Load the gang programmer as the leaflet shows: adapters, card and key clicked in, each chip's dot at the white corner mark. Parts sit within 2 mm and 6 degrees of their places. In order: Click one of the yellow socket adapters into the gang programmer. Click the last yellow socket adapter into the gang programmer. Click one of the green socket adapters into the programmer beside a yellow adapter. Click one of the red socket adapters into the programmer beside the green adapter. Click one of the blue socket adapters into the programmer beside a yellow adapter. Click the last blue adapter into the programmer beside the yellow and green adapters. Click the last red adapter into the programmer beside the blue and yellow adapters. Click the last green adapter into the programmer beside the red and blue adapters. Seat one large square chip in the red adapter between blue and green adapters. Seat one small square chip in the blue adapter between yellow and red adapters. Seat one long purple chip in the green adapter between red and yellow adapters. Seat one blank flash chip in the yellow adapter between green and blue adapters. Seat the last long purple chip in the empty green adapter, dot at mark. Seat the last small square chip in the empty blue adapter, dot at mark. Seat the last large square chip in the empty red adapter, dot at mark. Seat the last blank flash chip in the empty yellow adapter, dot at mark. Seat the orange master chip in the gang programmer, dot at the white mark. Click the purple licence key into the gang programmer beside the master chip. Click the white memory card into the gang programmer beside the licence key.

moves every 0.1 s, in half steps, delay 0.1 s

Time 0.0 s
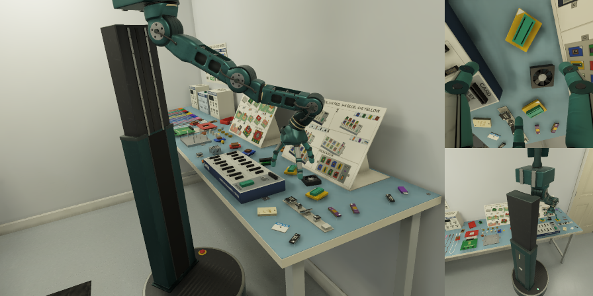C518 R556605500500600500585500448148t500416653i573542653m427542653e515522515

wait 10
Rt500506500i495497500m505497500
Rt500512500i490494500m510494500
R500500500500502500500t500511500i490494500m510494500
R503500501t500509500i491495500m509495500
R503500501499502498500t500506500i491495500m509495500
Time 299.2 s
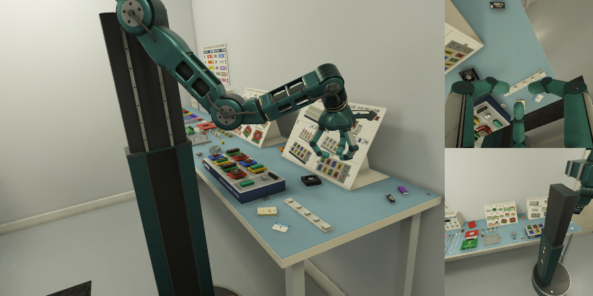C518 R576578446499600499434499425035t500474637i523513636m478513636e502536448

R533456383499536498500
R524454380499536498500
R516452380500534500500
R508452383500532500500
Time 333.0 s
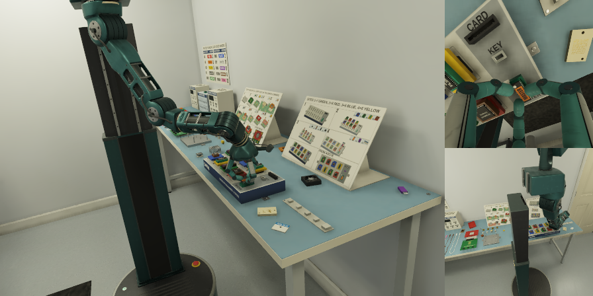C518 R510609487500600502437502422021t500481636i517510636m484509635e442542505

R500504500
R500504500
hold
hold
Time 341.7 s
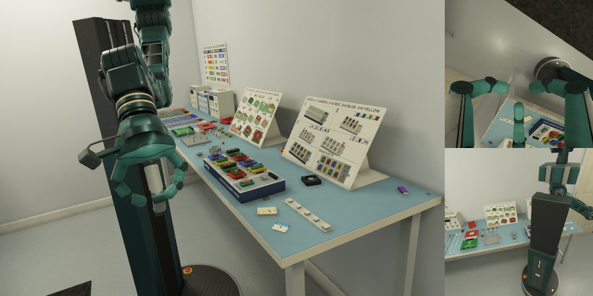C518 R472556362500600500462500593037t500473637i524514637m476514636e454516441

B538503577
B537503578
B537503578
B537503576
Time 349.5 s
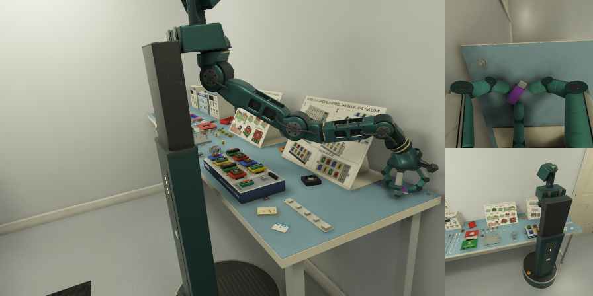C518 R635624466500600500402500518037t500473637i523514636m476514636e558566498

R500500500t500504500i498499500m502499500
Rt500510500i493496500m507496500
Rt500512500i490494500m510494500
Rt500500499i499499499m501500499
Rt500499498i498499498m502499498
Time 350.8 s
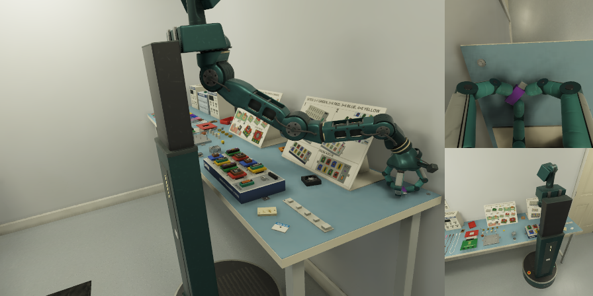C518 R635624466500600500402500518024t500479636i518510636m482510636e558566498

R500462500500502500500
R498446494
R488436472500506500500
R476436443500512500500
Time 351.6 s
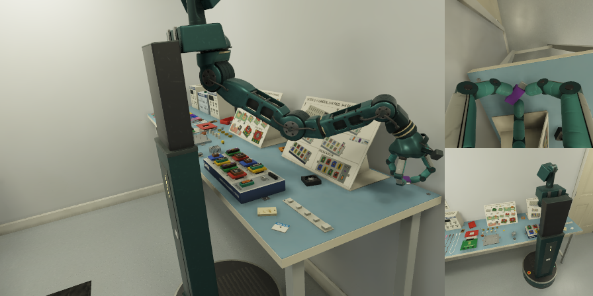C518 R625605446500600500405500532024t500479636i518510636m482510636e555563489

R430502403500522500500
R434506415498520501500
R445508434498516501500
R461506454500510500500
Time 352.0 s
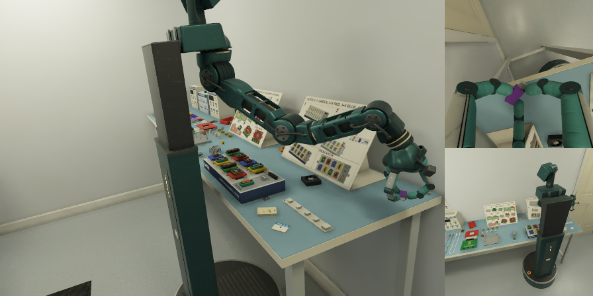C518 R610605426500600500412500547024t500479636i518510636m482510636e548563479

R478504474500506500500
R492502490
R497500499
hold
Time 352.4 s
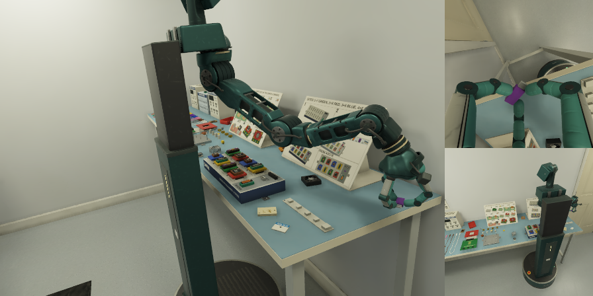C518 R605606422500600500414500551024t500479636i518510636m482510636e545563476

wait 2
B498500501
B490500504
B480500509
R495498498500500500500 B469500514
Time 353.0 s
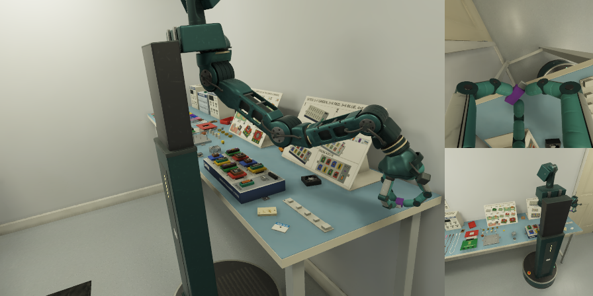C518 R605606422500600500414500550024t500479636i518510636m482510636e543563476

B460499518
B452499522
R498498501 B445499524
B440498525
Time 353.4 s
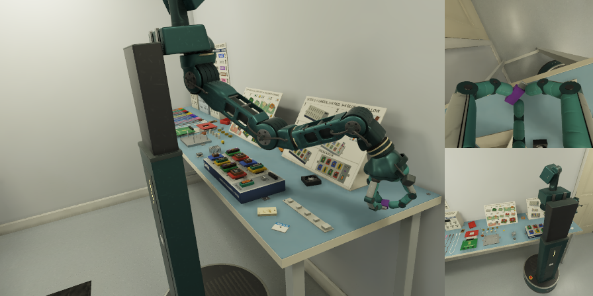C518 R594606421500600500411500546024t500479636i518510636m482510636e530563473

B437498527
B434498526
B434498526
R500500500 B436498526
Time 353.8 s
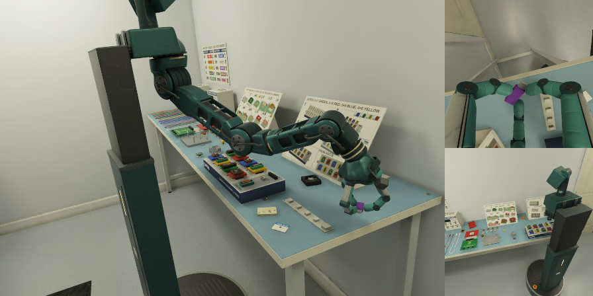C518 R576606420500600500408500539024t500479636i518510636m482510636e509563466

B439499524
B443499522
B449499521
B457499519
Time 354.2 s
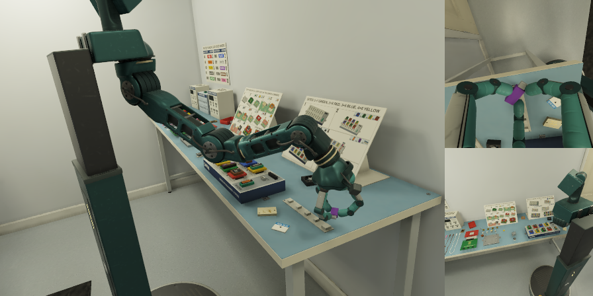C518 R559606416500600500405500532024t500479636i518510636m482510636e488563457

R502500499 B466499514
B476499509
B487500504
hold
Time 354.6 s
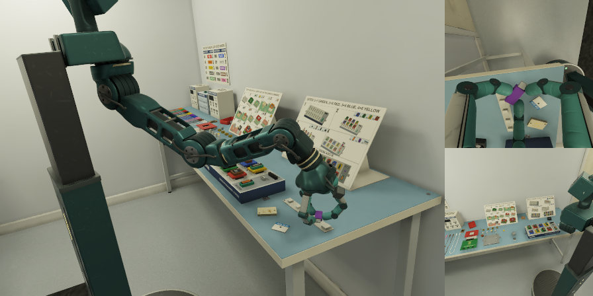C518 R549606413500600500404500527024t500479636i518510636m482510636e477563451

hold
R507498514500498500500 B500500500
R512494528499494498500
R520486550499486496500
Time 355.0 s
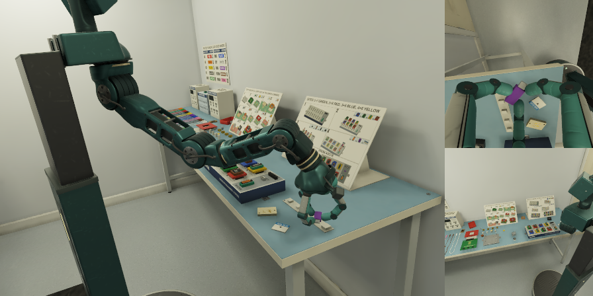C518 R550606414500600500404500526024t500479636i518510636m482510636e476563451

R531480578501480496500
R539478607501474496500t500502498i499498499m500500501
R539476624500470494500
R530474629500468494500
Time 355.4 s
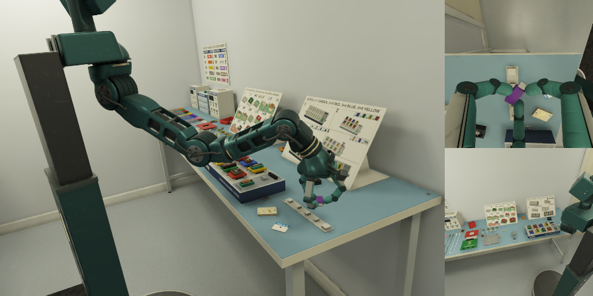C518 R556602430503600500401503512024t500480636i518510636m482510636e479565458

R524472629502468493500t500502499i499498499m501499499
R516476632502468495500
R508478633501468496500
R500480635501466496500
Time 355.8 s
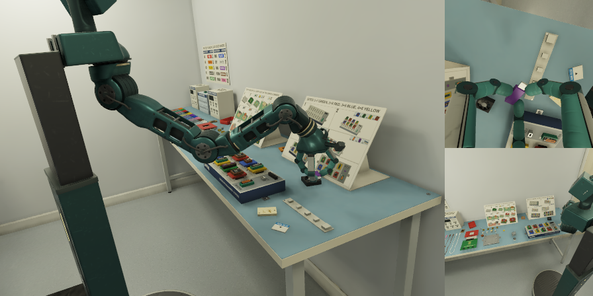C518 R562596459508600501401508488024t500480635i518510636m482510636e482567471

R493482634501466496500
R485484632501466497500
R476484631501466497500
R469486629501464497500
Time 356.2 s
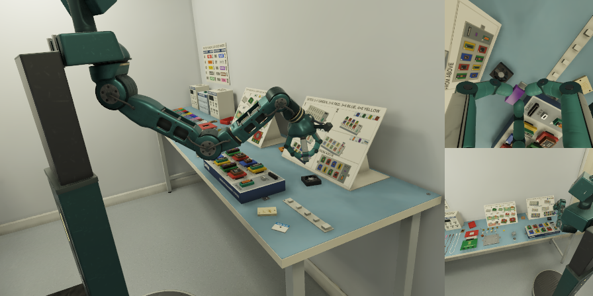C518 R561592489511599503408511463024t500480635i518510636m482510636e482570484

R462490628501464497500
R453494626501464497500
R443494623501464497500
R435496618501464497500
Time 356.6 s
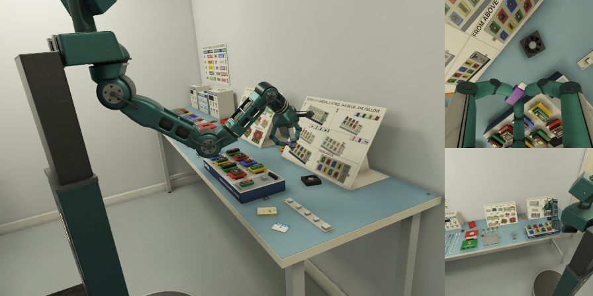C518 R553590518512599507422513439024t500480635i518510636m482510636e479573496

R429500613499462498500
R421504608500462500500
R415506604500462500500
R408508595498460501500
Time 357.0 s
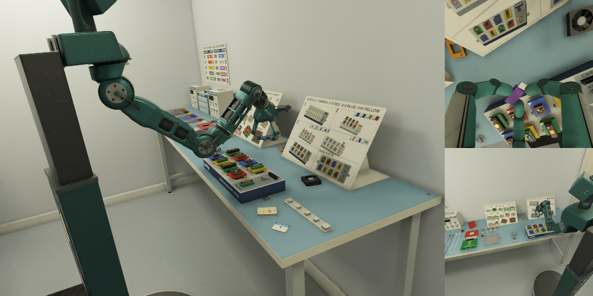C518 R538590544511599509443514419024t500480635i518510636m482510636e473577508

R401510592498460501500i499498499
R395514583498460501500i499498499
R388518575498460501500i499498499
R385522565498460501500i499498499
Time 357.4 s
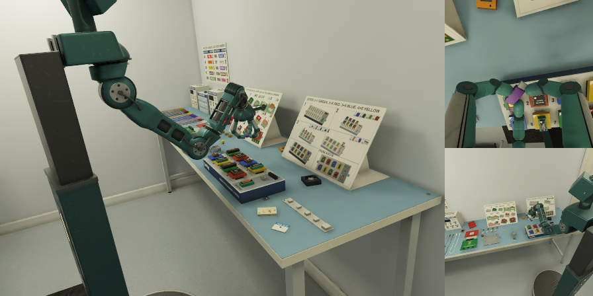C518 R517592564509599511470513405024t500480635i518510636m482510636e464581517

R380526557496458501500i498498499m502499499
R380530544494458502500i499498499
R375534537494458502500t500502500i499498500
R374538527494458502500i499498499
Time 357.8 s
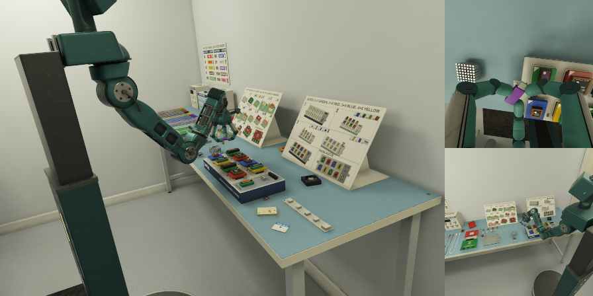C518 R490598577506599509501509400023t500480635i517510636m483510636e451587522

R376542514492458503500i499498499
R382546501492458503500
R392552493492462503500i498498499
R422558489492472503500i499498499
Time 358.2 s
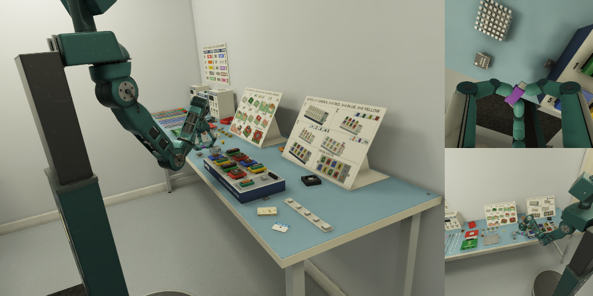C518 R463607581503600505533504406024t500480636i517510636m483510636e438594521

R455558486494482502500i499498500
R480548490496492501500i499498500
R495532498i499498499
R500516500
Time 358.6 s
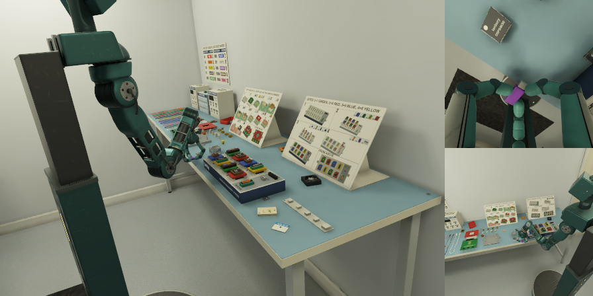C518 R451619579501600501547500412024t500480636i517510636m483510636e430598515

hold
hold
hold
hold
R508500504
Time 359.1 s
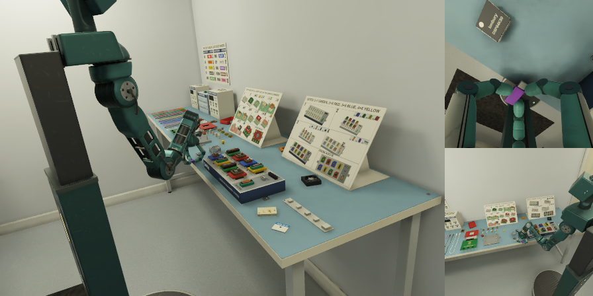C518 R451621579501600501547500412023t500480636i517510636m483510636e429598514

R513500506
R515502506500502500500
R515504506
R510508503
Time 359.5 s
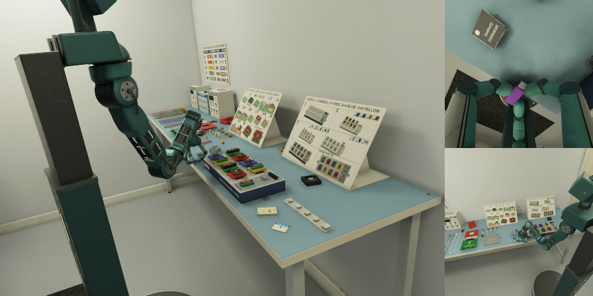C518 R453622580501600501546500411023t500480636i517510636m483510636e430598515

R503510501
R499510498
R500508500
R500506500
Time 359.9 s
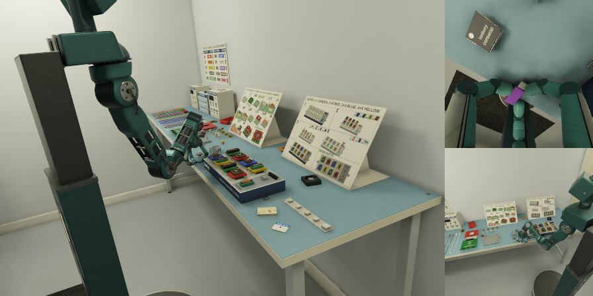C518 R454624580501600501546500411023t500480636i517510636m483510636e430598515

Ri499499500m501500500
Rt500501500i500499500
Rt500499500i501500500m499500500
Rt500498500i501501500m499501500
Rt500497500i502501500m498501500
Rt500497500i503502500m497502500
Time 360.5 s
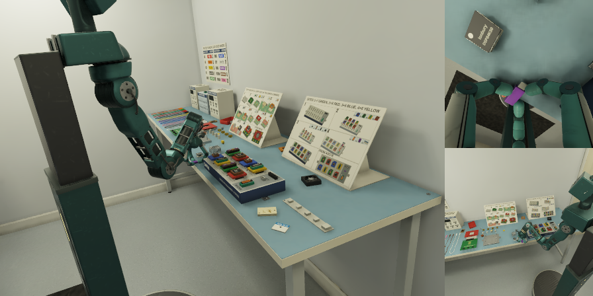C518 R454624580501600501546500411025t500479636i518510636m482510636e430598515

Rt500496501i504502501m496502501
Rt500496501i504502501m496503501
Rt500496502i504502501m496502501
hold
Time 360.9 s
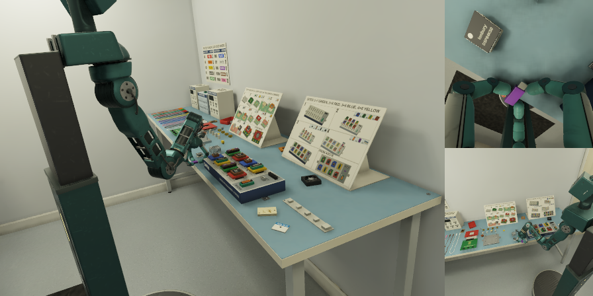C518 R454624580501600501546500411031t500476635i520512636m479512636e430598515

Rt500497502i503502501m499500500
Rm501499500
hold
Rt500497502
hold
R498500501t500501501i499500501m502499500
R498488501i499500500m501499500
R500474500t500503499i496498498m503498498
